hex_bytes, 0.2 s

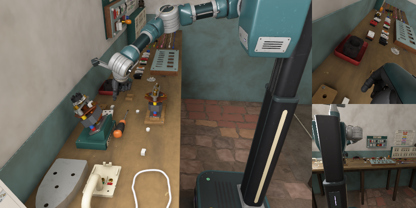R -178 501 925, -25 97 3, 13 0 99, 18, tips 15 24 124, 15 69 125, 6 44 74, -10 40 66, -21 39 60. Base. Camera 1375, 0 51 86, 100 0 0

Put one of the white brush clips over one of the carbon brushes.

83A7F88C87F580E82FD0D800800800800800800800800800800800800800800800800800800
